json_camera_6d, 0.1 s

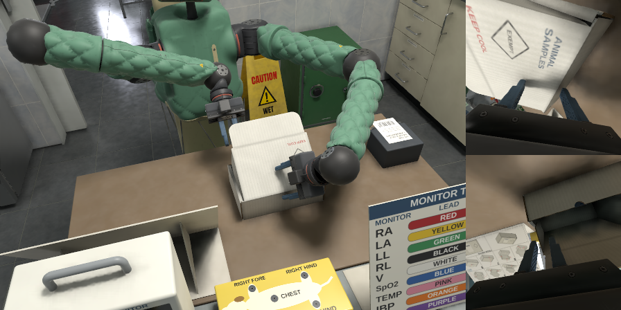R -1 -42 1082, 23 94 -24, 97 -22 5, 24. L 138 73 999, -48 24 85, 22 96 -15, 70. Base. Camera 832, -8 -74 -67
{"right": {"position": [-0.001, -0.042, 1.082], "rotation": [0.005, 0.243, 0.970, 0.974, -0.222, 0.050], "gripper": 0.024}, "left": {"position": [0.138, 0.073, 0.999], "rotation": [0.851, -0.117, 0.512, 0.221, 0.964, -0.148], "gripper": 0.070}, "base": [0.000, 0.000, 0.000]}

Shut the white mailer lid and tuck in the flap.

{"right": {"position": [0.012, -0.098, 1.082], "rotation": [-0.075, 0.130, 0.989, 0.972, -0.211, 0.101], "gripper": 0.024}, "left": {"position": [0.138, 0.074, 1.000], "rotation": [0.852, -0.117, 0.511, 0.222, 0.963, -0.151], "gripper": 0.069}, "base": [0.000, 0.000, 0.000]}
